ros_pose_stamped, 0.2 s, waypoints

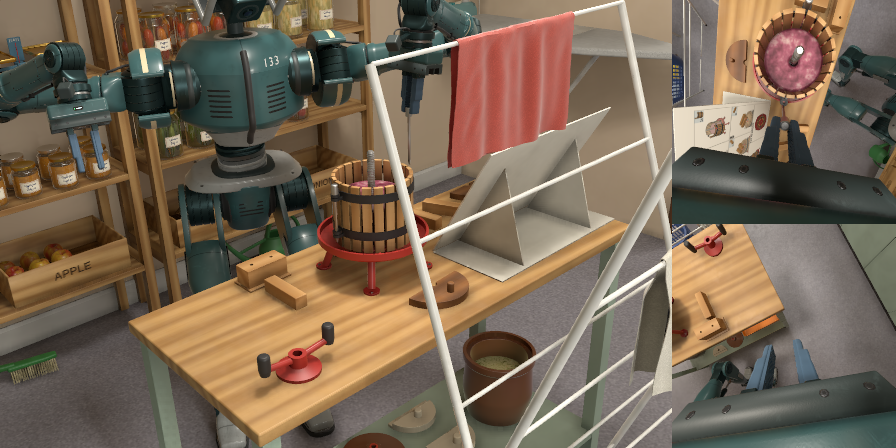R 342 -348 282, 40 7 -91, 18 -98 0, 26. L 391 292 330, 6 -12 -99, -92 -40 0, 12. Base. Camera 1794 -238 768, -88 23 -42, 27 96 -5
right_pose: {position: {x: 0.3425, y: -0.3480, z: 0.2815}, orientation: {x: -0.974, y: -0.087, z: -0.209, w: 0.020}}
right_gripper: {position: 0.0261}
left_pose: {position: {x: 0.3913, y: 0.2922, z: 0.3297}, orientation: {x: 0.834, y: -0.547, z: 0.059, w: 0.036}}
left_gripper: {position: 0.0124}
base: {forward: 0.0000, left: 0.0000, turn_left: 0.000}

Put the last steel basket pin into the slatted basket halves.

right_pose: {position: {x: 0.3424, y: -0.3480, z: 0.2816}, orientation: {x: -0.973, y: -0.090, z: -0.212, w: 0.020}}
left_pose: {position: {x: 0.3922, y: 0.2858, z: 0.3233}, orientation: {x: 0.838, y: -0.542, z: 0.059, w: 0.035}}
left_gripper: {position: 0.0000}
base: {forward: -0.0001, left: 0.0000, turn_left: 0.000}
